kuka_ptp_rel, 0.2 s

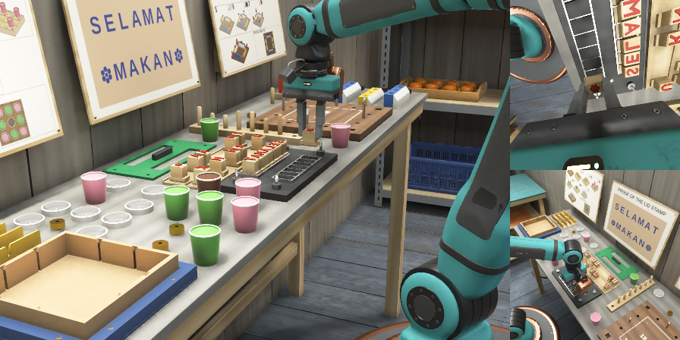R joints 28 -22 127 0 74 66, 385 -169 82, 1 0 -100, 100 -6 1, 27. Camera -34 1165 455, 36 -88 -31, -93 -38 -1

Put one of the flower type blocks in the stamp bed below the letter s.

PTP_REL {A1 0.14, A2 0.47, A3 1.57, A4 -0.04, A5 -1.95, A6 -0.66}
GRIP(18.1)
